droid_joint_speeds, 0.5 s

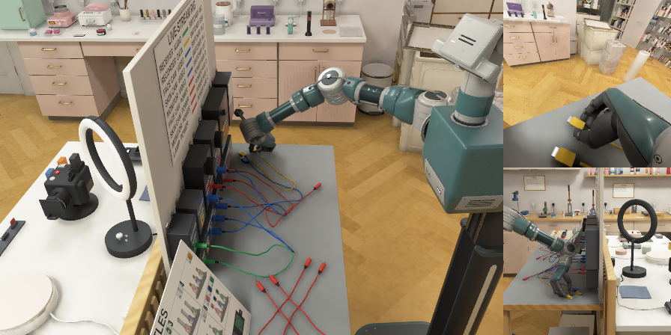R joints 85 51 -121 58 -112 83 -11, 542 -573 14, 28 -36 -89, -81 -58 -2, 14, tips 21 21 125, 21 52 124, 5 48 120, -10 40 66, -21 39 60. Torso joints 733. Base. Camera 577 896 972, 0 -81 -58, -100 3 -3

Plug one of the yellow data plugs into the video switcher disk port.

[0.00, 0.00, 0.00, 0.00, 0.00, 0.00, 0.00, 0.84, -0.001, -0.002, 0.000, 0.000, -0.003, -0.002, -0.002, 0.002, -0.001, 0.000, 0.000, 0.000, 0.000, 0.000, 0.000, 0.000, 0.000, 0.000, 0.000]
